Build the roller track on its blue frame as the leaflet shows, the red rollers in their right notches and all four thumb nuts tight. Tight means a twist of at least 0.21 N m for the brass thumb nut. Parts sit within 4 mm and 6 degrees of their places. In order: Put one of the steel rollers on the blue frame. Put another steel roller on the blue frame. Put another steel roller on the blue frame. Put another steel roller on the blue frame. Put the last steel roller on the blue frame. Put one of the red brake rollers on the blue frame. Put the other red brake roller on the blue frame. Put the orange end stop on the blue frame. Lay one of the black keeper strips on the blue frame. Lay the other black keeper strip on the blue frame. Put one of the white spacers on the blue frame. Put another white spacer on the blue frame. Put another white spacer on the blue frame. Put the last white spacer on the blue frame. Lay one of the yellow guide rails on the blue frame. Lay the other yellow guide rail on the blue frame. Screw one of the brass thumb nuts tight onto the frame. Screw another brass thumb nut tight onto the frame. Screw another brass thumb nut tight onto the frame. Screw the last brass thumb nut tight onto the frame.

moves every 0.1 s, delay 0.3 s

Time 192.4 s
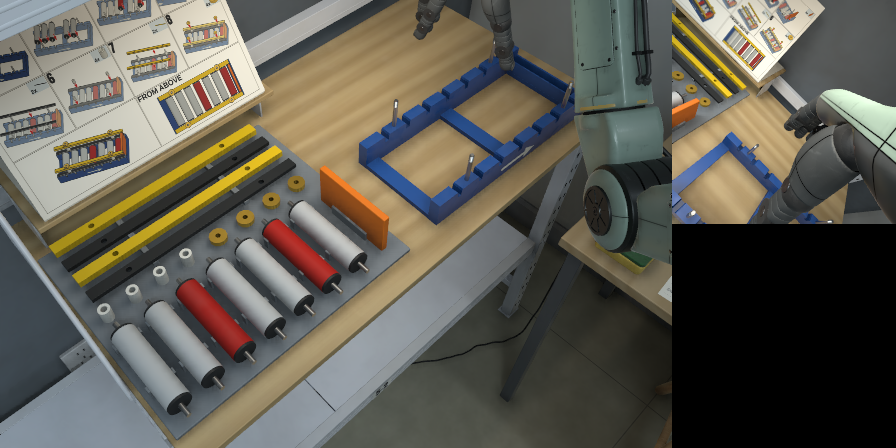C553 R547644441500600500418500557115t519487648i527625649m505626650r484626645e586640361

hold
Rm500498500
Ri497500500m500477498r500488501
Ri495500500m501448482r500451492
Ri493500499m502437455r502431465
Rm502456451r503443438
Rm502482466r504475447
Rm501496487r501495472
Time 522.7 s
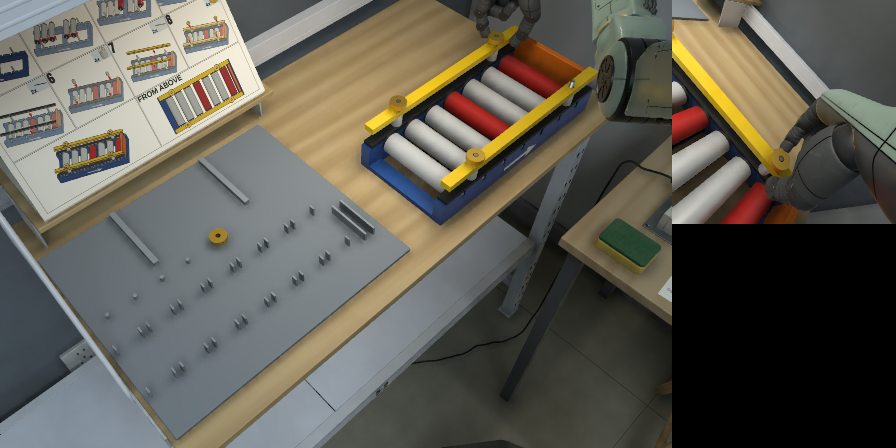C553 R576681496500600500413500549022t519529648i520587651m508552590r487549580e595627400

R510499494i501492499
R506500490
R502500488
R498501486
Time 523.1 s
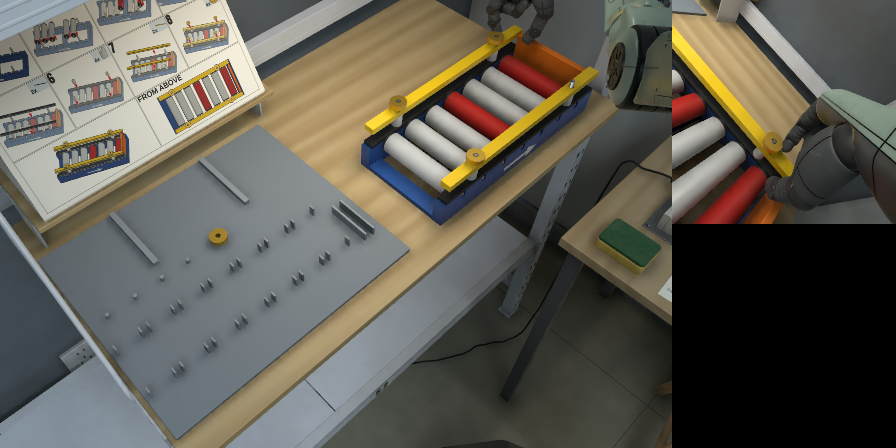C553 R583681498500600500413500550022t519529648i519587650m508552590r487549580e598625402

R495501485
R498501483i499502501
R500501483i499504501
R491500488i499503501
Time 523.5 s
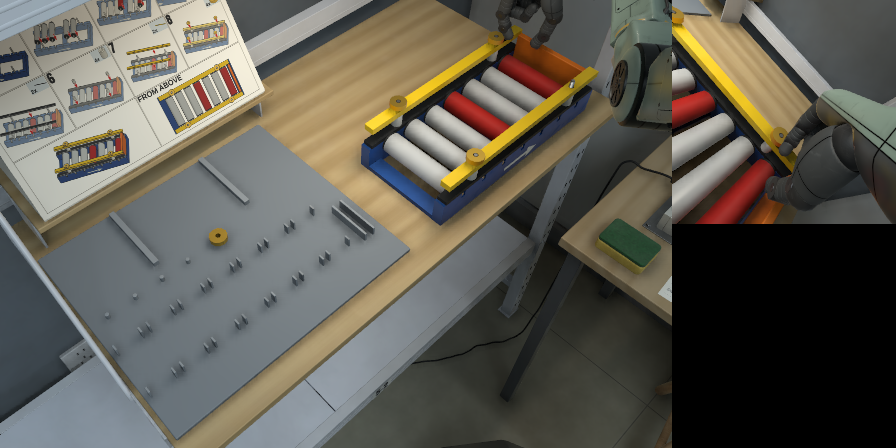C553 R585680493500600501413500550018t519529648i520579649m508552590r487549580e599630397

R478500495i500502500
R474501505i500502500
R477500516
R488500524
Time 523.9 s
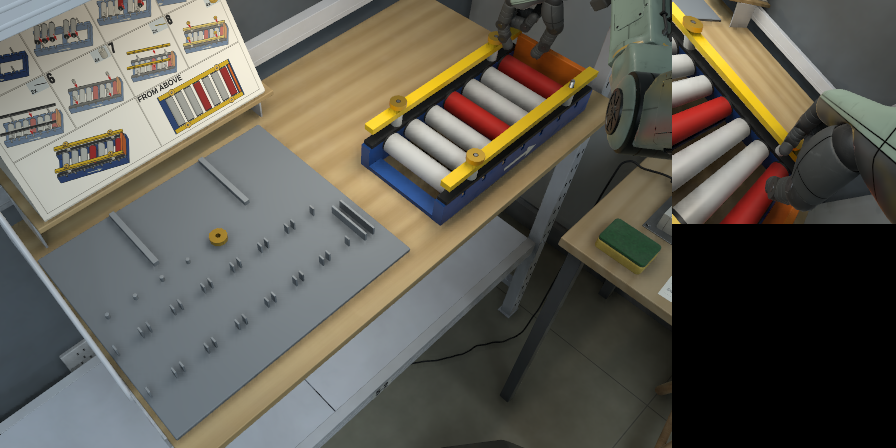C553 R583680486500600501413500550019t519529648i520582650m508552590r487549580e598635392

R499501525
R502501516
R501501506
R500501500
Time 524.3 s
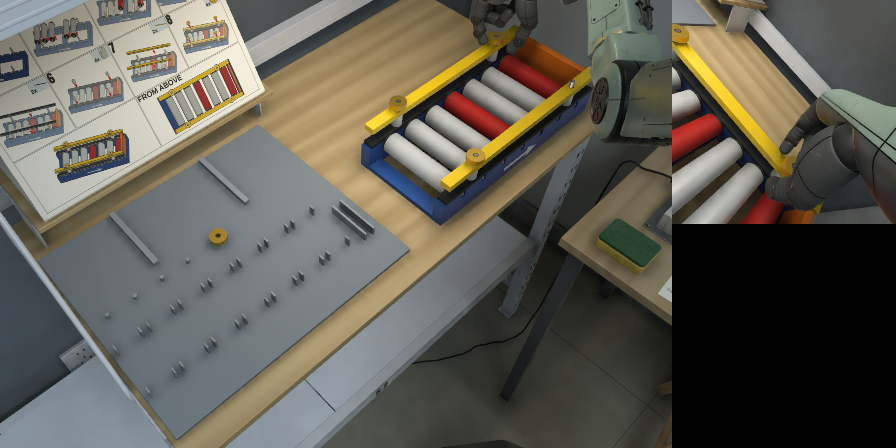C553 R573681492500600500413500549020t519529648i520583650m508552590r487549580e594631397

hold
hold
hold
hold
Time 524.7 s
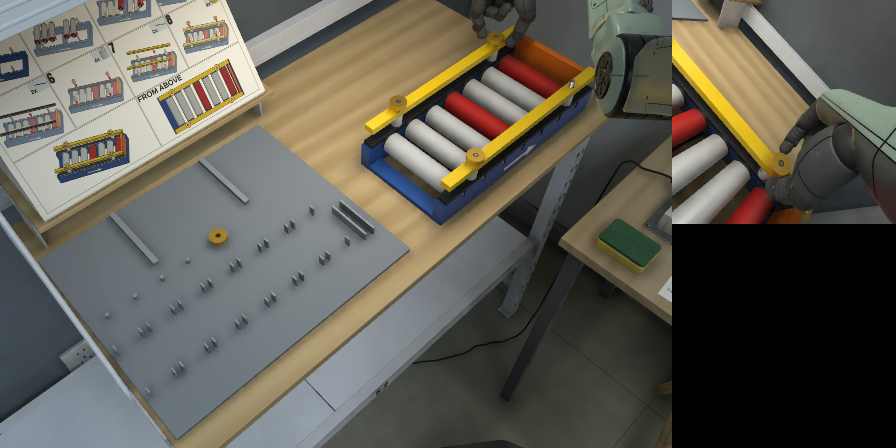C553 R574681496500600500413500549020t519529648i520584650m508552590r487549580e594627400

hold
R500500499
hold
hold
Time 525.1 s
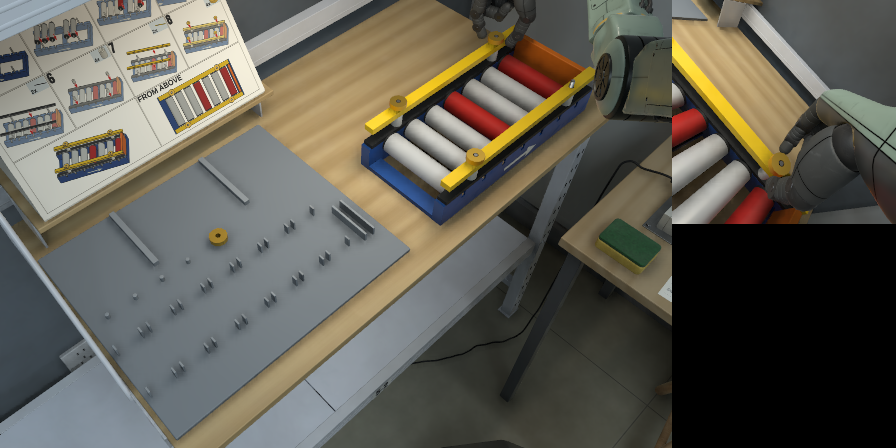C553 R574682496500600500413500550020t519529648i520584650m508552590r487549580e594627400

hold
R500500500500494500500
R500500500500488500500
R500499500500486500500
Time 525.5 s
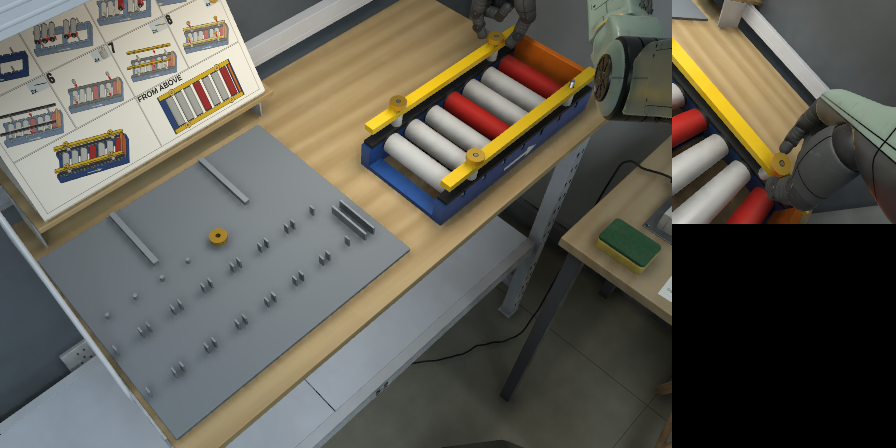C553 R574682496500600500413500550020t519529648i520584650m508552590r487549580e594627400

R500500499500486500500
R500500500500487500500
R500499500499487500500
R500499500499486500500
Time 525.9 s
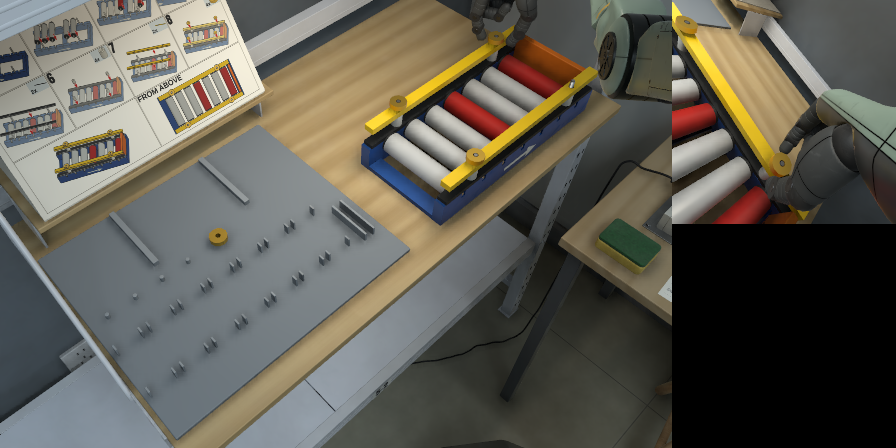C553 R574682496500600500406500534020t519529648i520584650m508552590r487549580e595623404

R500499500500487500500
R500500500500493500500
R500500500500498500500
hold
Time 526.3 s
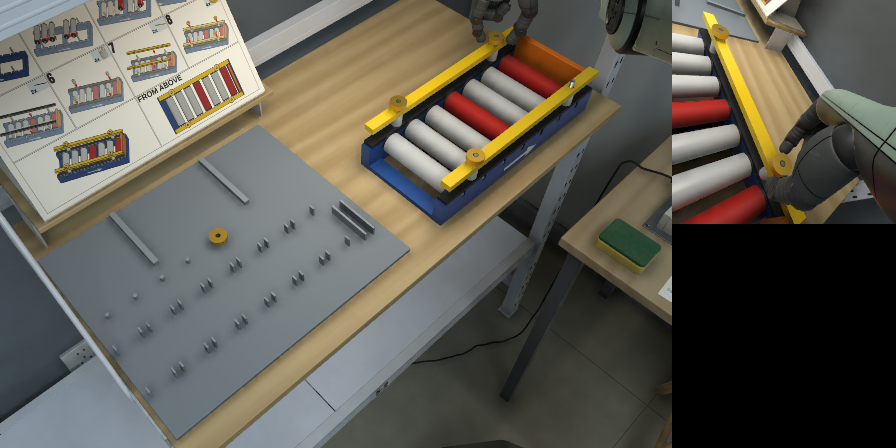C553 R574682496500600500401500514020t519529648i520584650m508552590r487549580e596612412

hold
Rt500502501i500496500
Rt500504501i500495500
Ri500495500
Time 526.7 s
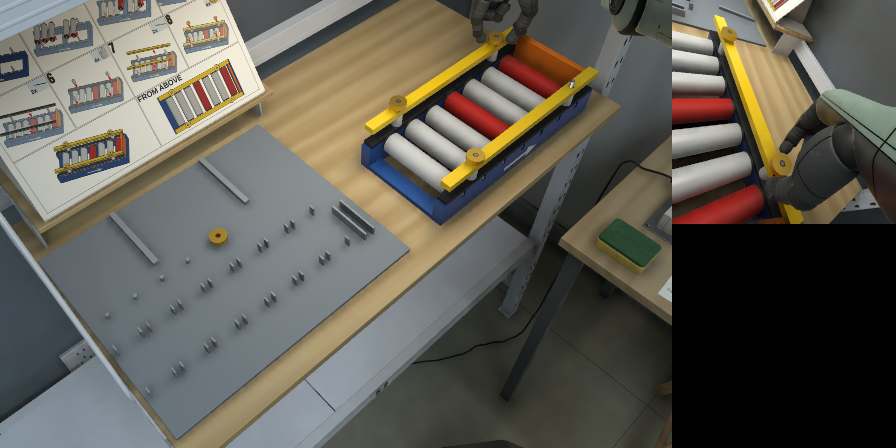C553 R574682496500600500400500509020t519529648i520584650m508552590r487549580e596607415

Rt500506500i500495500
Rt500506500i500494500
Rt500505500i500499500
Rt501510497i502489497m500500499r500500499
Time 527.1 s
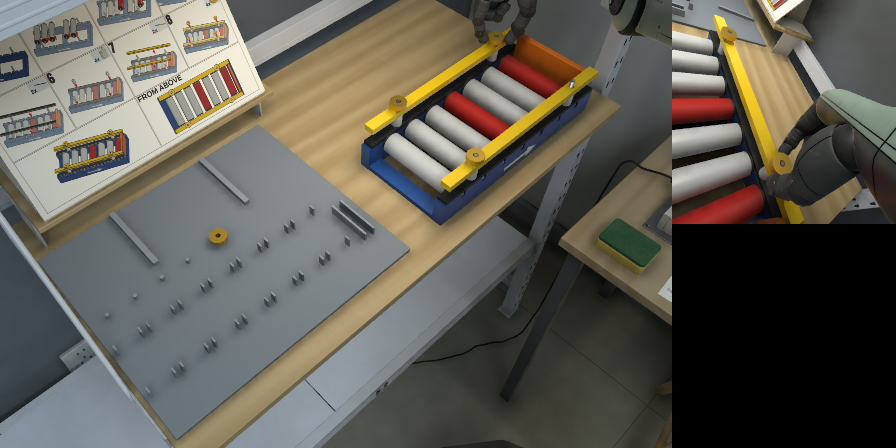C553 R574682496500600500400500510014t519533649i520579650m508552590r487549580e596607415

Rt503521493i504478492m500500496r500500496
R500500500t503530488i505469487
Rt503529489i505470488m500500496r500500496
R500499500500503500500t503530489m500500496r500500497
R500499500500509500500m500500496r500500497
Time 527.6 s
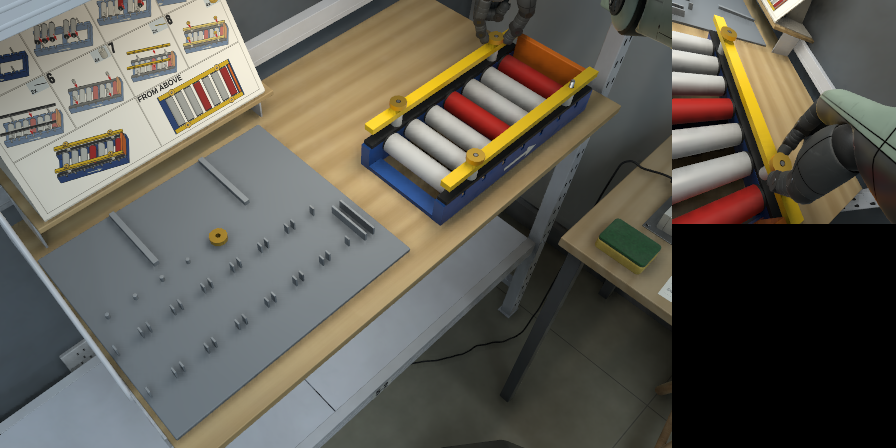C553 R574682496500600500400500510010t519536649i521577650m508552587r487549577e596607415

R500499500500514500500t504530489m500500496r500501497
R500499500500516500500
R501499500501519500500m500500496r500501497
R501499500501521500500
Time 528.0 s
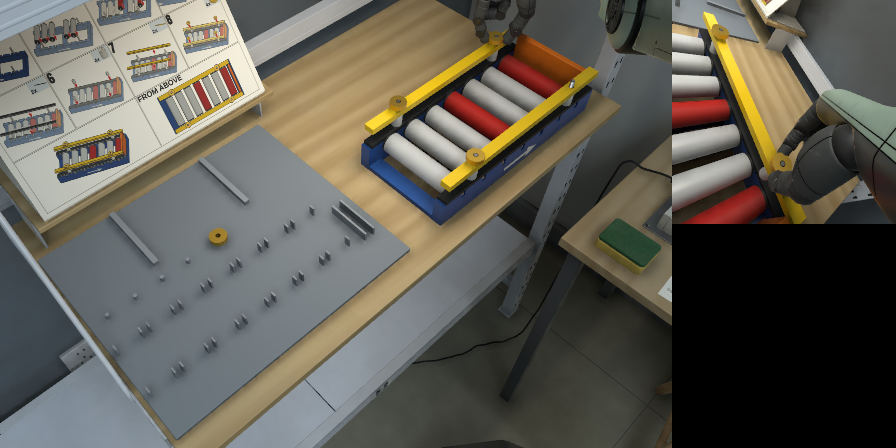C553 R574682496500600500402500519009t518536648i521576650m508553582r487549573e596611412

R500499500500520500500m500500497r500501497
R500499500500519500500m500501498
R501499500500518500500
R501499500500517500500
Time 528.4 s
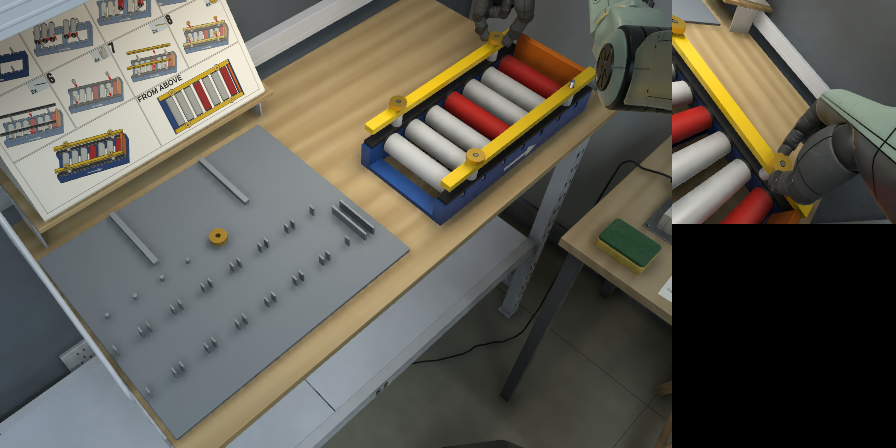C553 R574682496500600500411500546009t518536648i521576650m508553578r487550570e595625402

R501499500501516500500
R501499500501515500500
R501499500500515500500t508530489r500501499
R501499501500514499500
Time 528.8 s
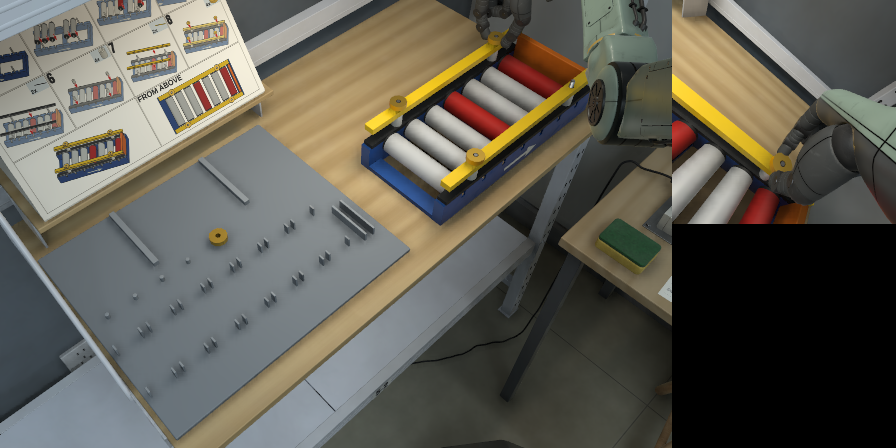C553 R574682496499600500427500568010t517536648i521576650m508554576r487551568e593633395

R501499500500513499500
R501499500500513500500
R501499500500512500500
R501499500500512499500
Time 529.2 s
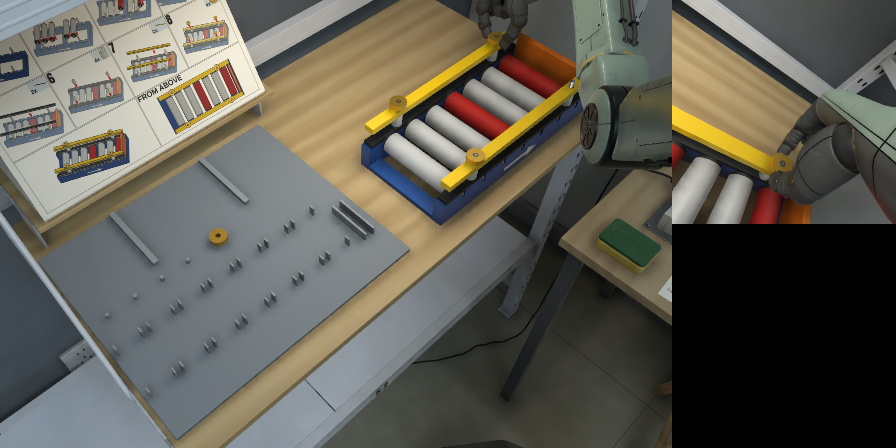C553 R574682496500600500443500582010t517536648i521576650m508554576r487552567e591638390

R501499500500511499500
R501499500500511500500t510530489
R501499500500511500500
R501499500500511499500
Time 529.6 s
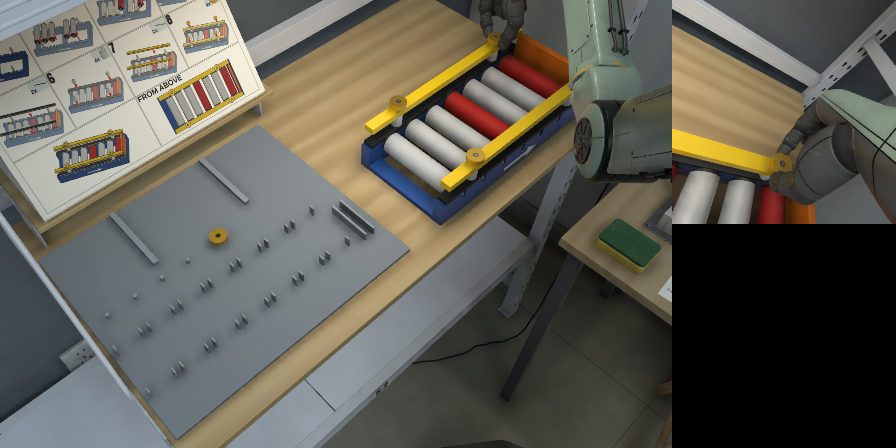C553 R574682496500600500459500591010t516536648i522576650m508554576r487552567e589640386

R501499500500511499500
R501499500500510500500
R501499500500506500500t512531489i504471489
hold
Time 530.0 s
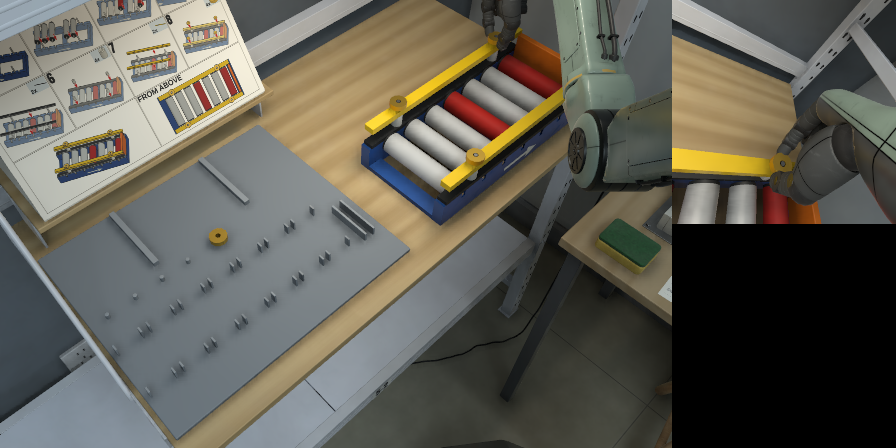C553 R574682496500600500474500597010t516536648i522576650m508554576r487552567e587642384

hold
hold
R500499500500506500500t512531488i501471488
R500499500500511500500
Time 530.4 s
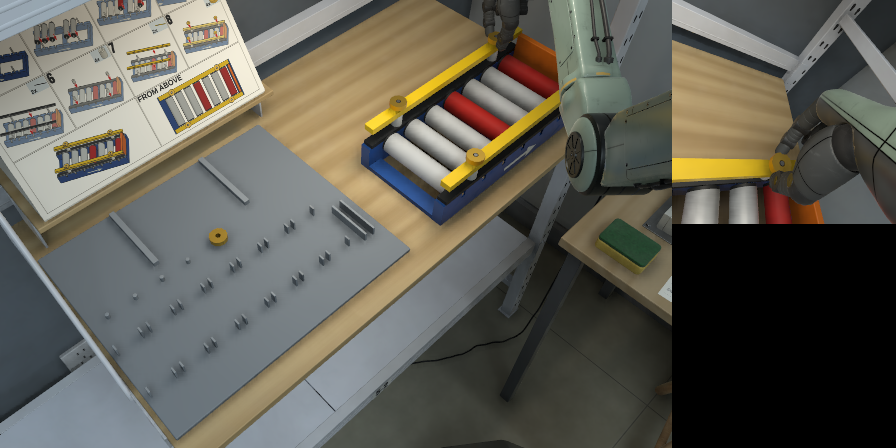C553 R574682496500600500481500598010t517536648i525576650m508554576r487552567e586642383

R501499499500512499500t513531488
R501499499500511500500t514532488i505472489
R501499499500511500500
R501499499500511500500
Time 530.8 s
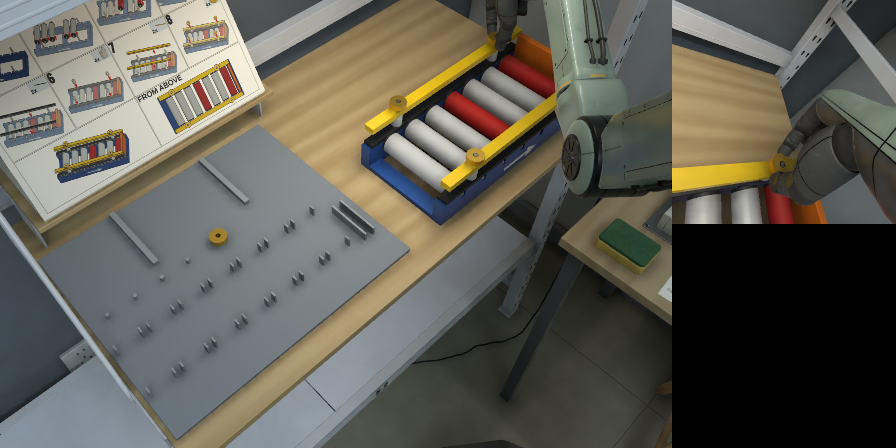C553 R574682496500600500490500600010t517535648i521576650m508554576r487552567e585643383

R501499499500511499500
R501499499500511499500
R501499499500511500500
R501499499500510500500
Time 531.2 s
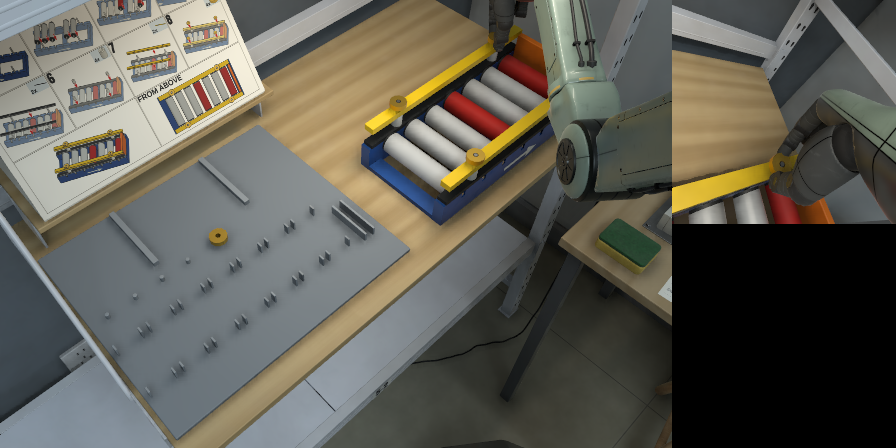C553 R574682496499600501505500600010t517535649i521576650m508554576r487552567e583643382

hold
R501499499499503500500
hold
Rt515532488
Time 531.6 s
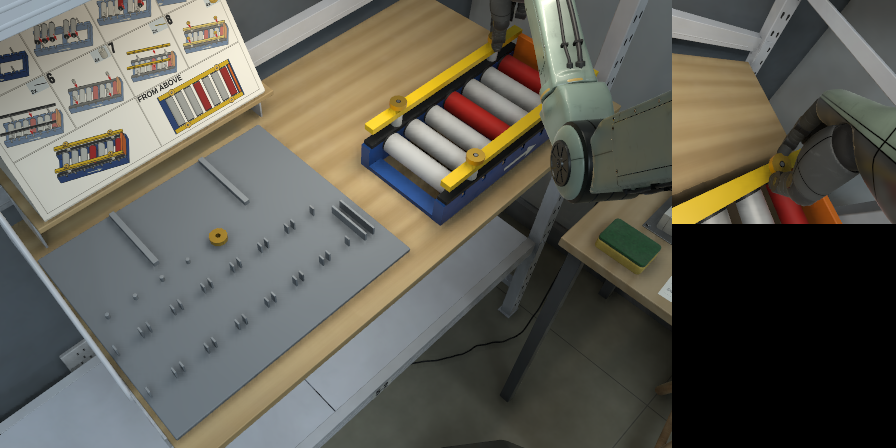C553 R574682496500600501518499598011t517535649i521576650m508554576r487552567e581643382

Rt512525492i503479493
Rt504508498i500493498
Rt500499500i499500500
Ri499500500
Rt500499500i500500499
Ri500500499
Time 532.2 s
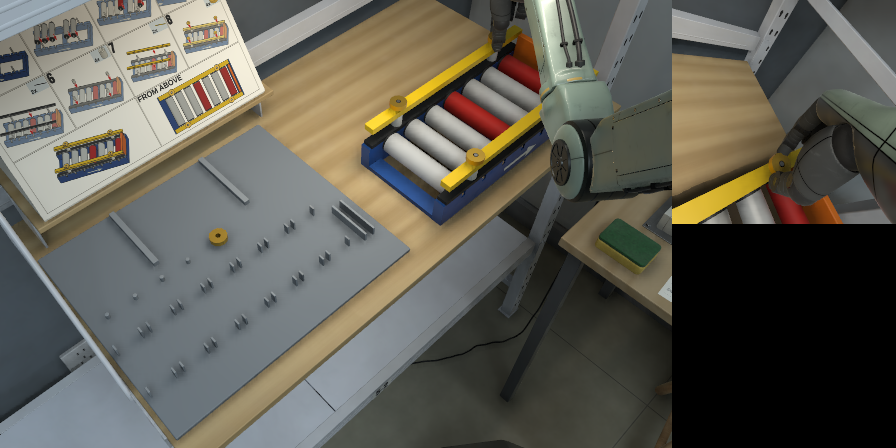C553 R574682496499600500519500598011t517535649i522577650m508554576r487552567e581643382

Rt500497500i500502500
Rt501493500i499506500m500499504r500499504
Rt502495500i499506500m500499508r500497507
Rt503498500m500498509r500497508
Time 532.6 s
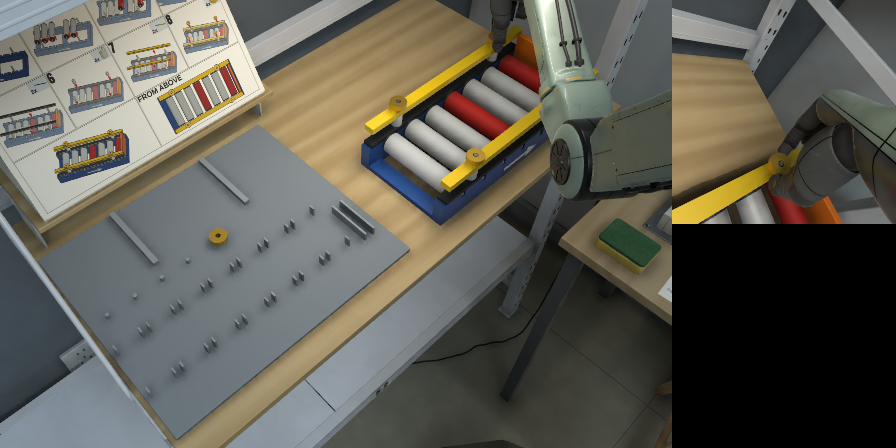C553 R574682496499600500520500598014t516533649i521579650m508554576r487552567e581643382

R499500500500498500500i499500500m500500507r500499507
R499500500500486500500t501501500i500498500m500500505r500500505
R500500500500474500500r500500503
R501500500500468500500i500499500m499500502
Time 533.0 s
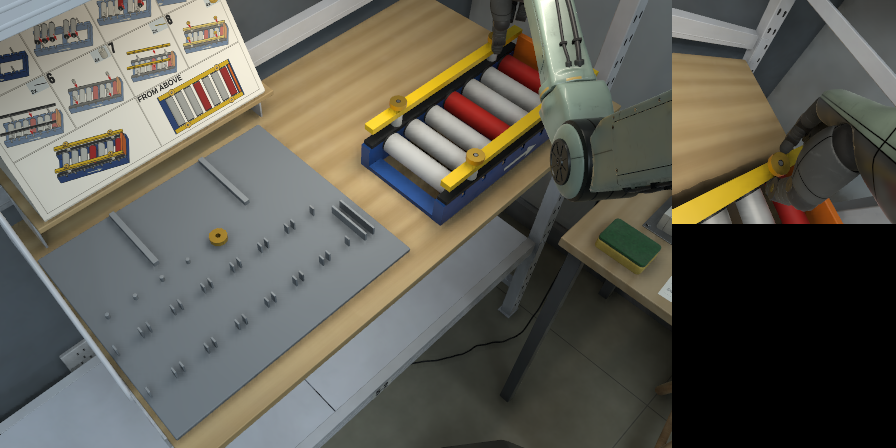C553 R574681496500600500520500598022t518528649i520585650m508552584r487549574e581643382

R501500500500467500500r500500501
R501500500500467501500
R500499501500466501500
R500499500500466501500
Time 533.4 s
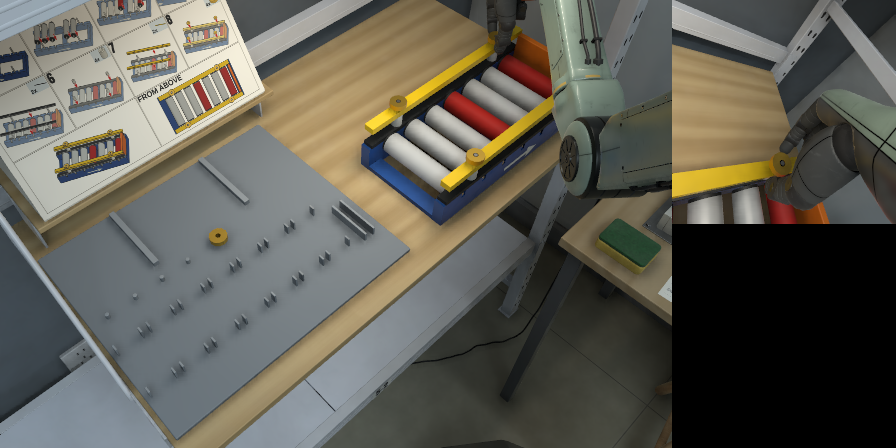C553 R574682496500600500487500599020t519528649i520584650m508552589r487549579e585643383

R501499500500465501500
R501499500500468501500
R500499501500481501500
R500499500
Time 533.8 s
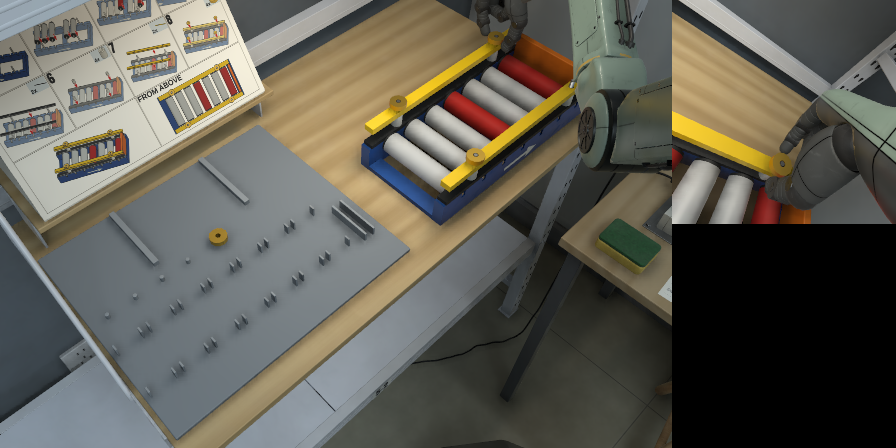C553 R574682496501600500440500580020t519528649i520584650m508552589r487549579e590637390

R500499499500499500500
hold
R500500500
Rt500502500i500498500
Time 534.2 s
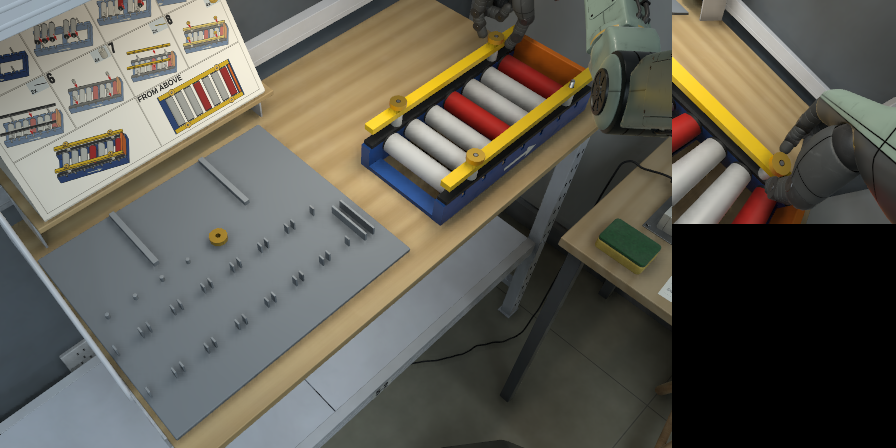C553 R574682496500600500419500558020t519528649i520584650m508552589r487549579e593631397

Rt500505500i500495500
hold
Rt500505500i500495500m500501501
Rt500504500i500495500
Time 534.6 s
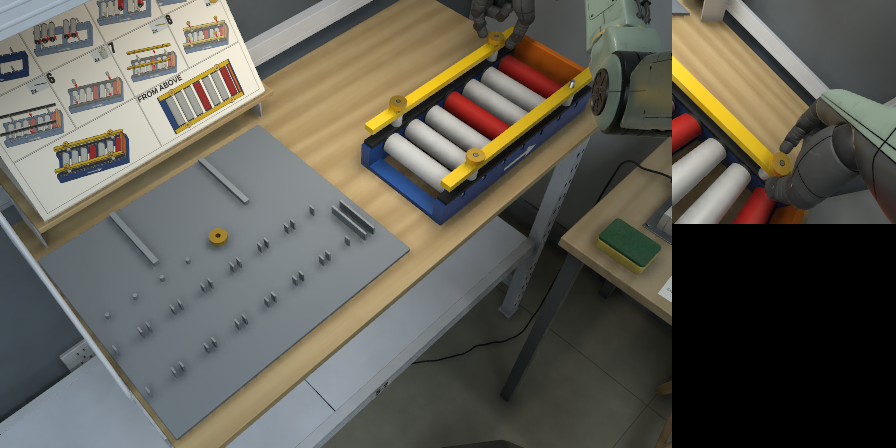C553 R574682496500600500419500558020t519529649i520584650m508552589r487549579e593631397

Rt500504500i501494500
Rt501505498i501493498
Rt502516495i503483494m500500496r500500497
Rt503527490i505473489
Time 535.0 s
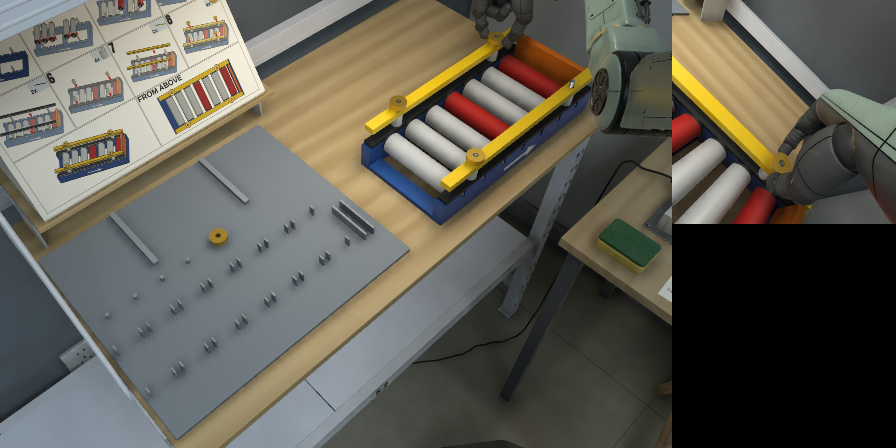C553 R574681496500600500419500558012t519534649i520579651m508552590r487549579e593631397

Rt503529490i505471489m500500496r500500496
R500499499500501500500m500500496r500500497
R500499499500505500500m500500496r500500497
R500499499500509500500m500500496r500500497
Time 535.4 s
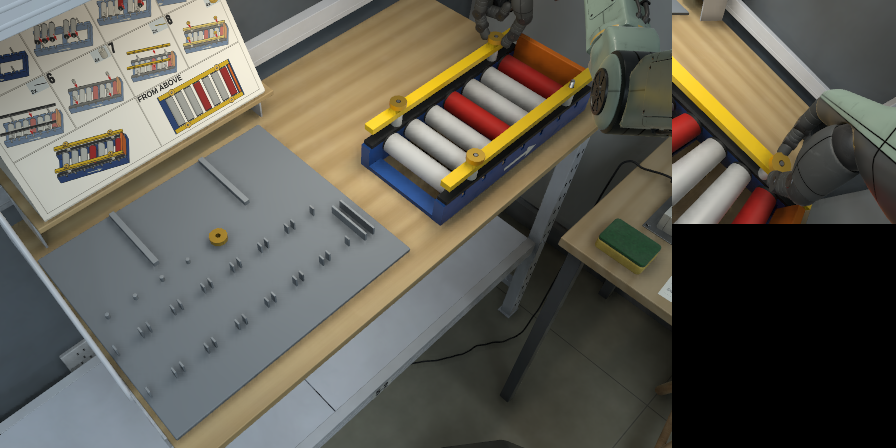C553 R574682496500600500419500558010t520536648i522577650m508553586r487549577e593631397

R500499500500511500500m500500496r500501497
R500500500500511500500m500500496r500501497
R501500500500510500500
R501499500500510500500t507528490m500501497r500501497
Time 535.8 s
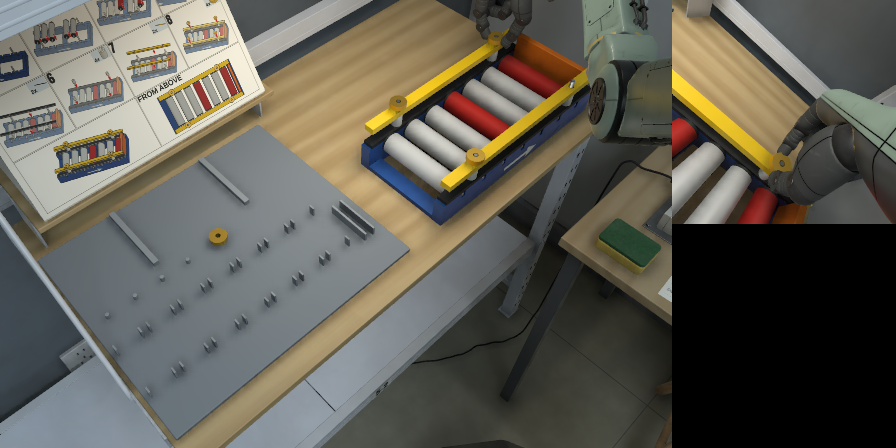C553 R574682496500600500425500566009t518536648i521576650m508553581r487549573e593633395

R501500500500510500500
R501499500500510500500
R501499500500510500500t510528490m500500499r500501499
R501500501500510499500
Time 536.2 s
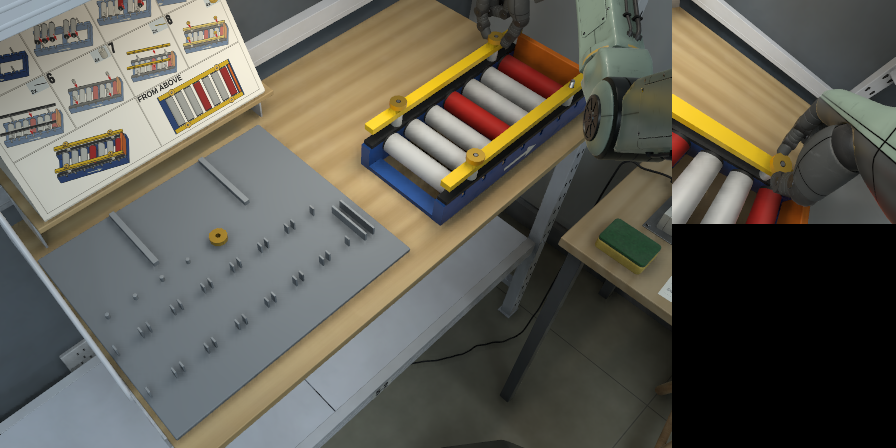C553 R574682496500600500436500577009t515537648i522576650m508554577r487550569e591636392

R501499501500511499500t513528490
R502499500501511500500
R502500500501510500500
R501500500500510500500t516529490i503473490
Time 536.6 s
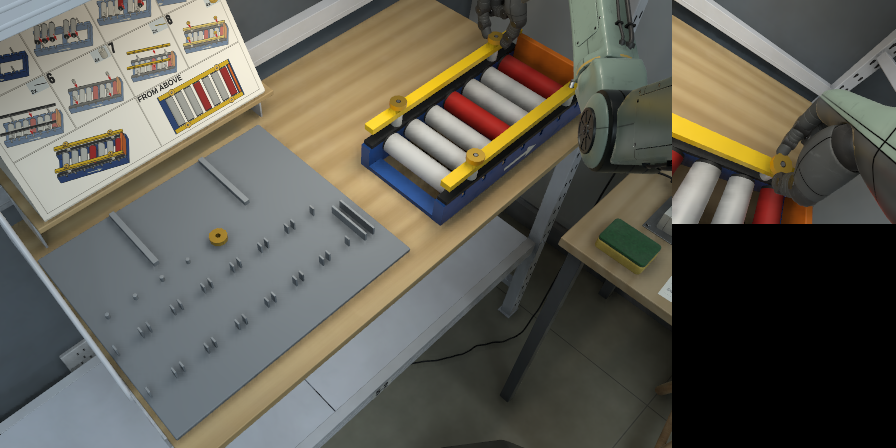C553 R574682496500600500447500585009t513536648i522576650m508554576r487551568e590638389

R501499500500511499500
R502500500500511499500
R501500500500511500500t519529489
R501500499500510500500
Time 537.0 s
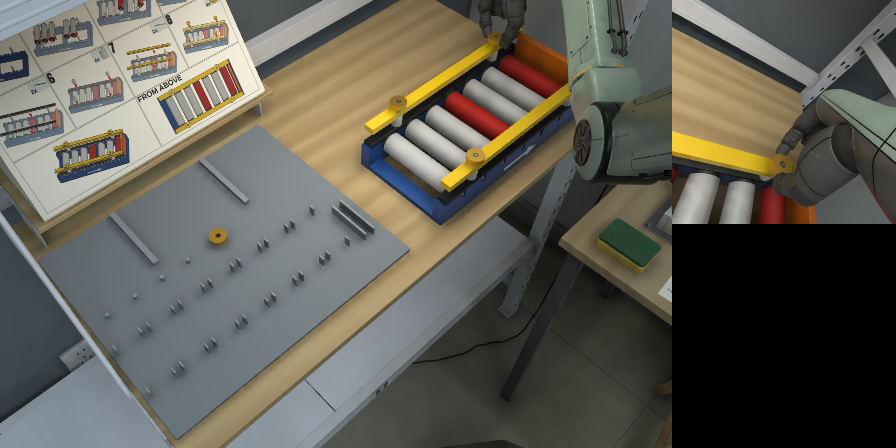C553 R574682496499600500460499592009t512537648i524576650m508554576r487552568e588640386

R501500500500507500500
R501500500t520529489i501473489
hold
Rt522530489
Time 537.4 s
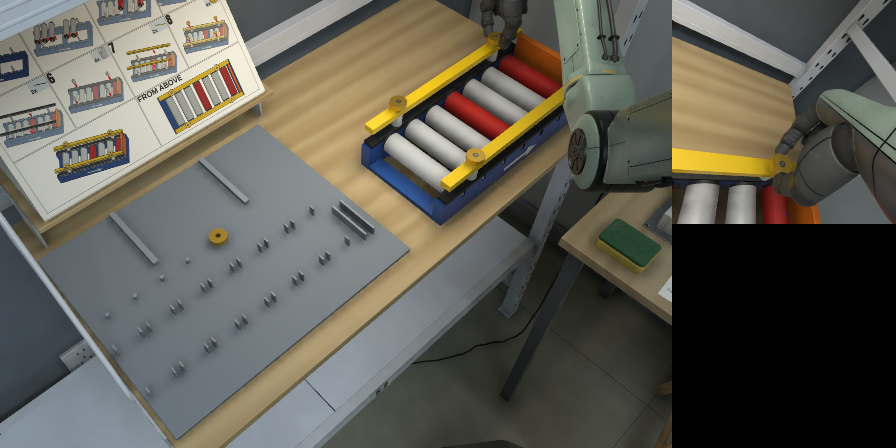C553 R574682496499600501473499596009t512537647i525576650m508554576r487552568e587642384

R500500500500500500500
R498500499t521530489i503474490
hold
R491500498t512528489i504475491
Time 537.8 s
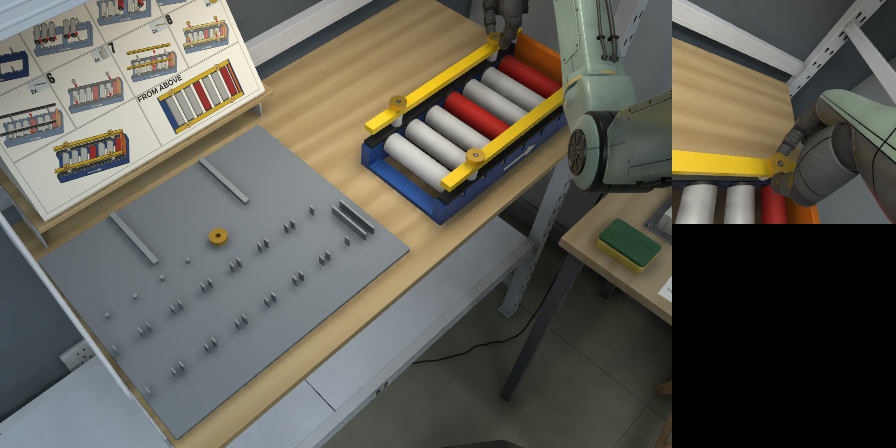C553 R575682497500600501474499597009t517537648i521575650m508554576r487552568e587642384

hold
Rt508517495i502485495
R492500498499501500500t502503499i500497499
R492499498t501500500i500501500
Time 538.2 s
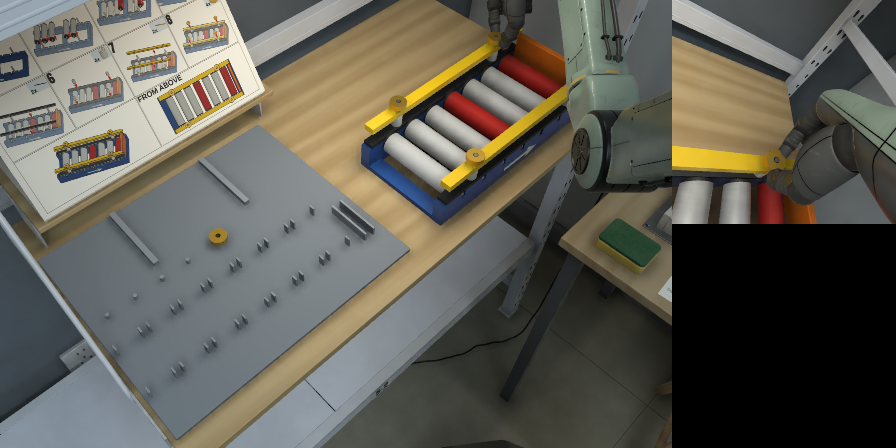C553 R576682497500600501474499596008t520537648i521575650m508554576r487552568e587642384

Rt502499500
R495500499t503500500
Rt502501500i500499500
Rt501498499i500502499
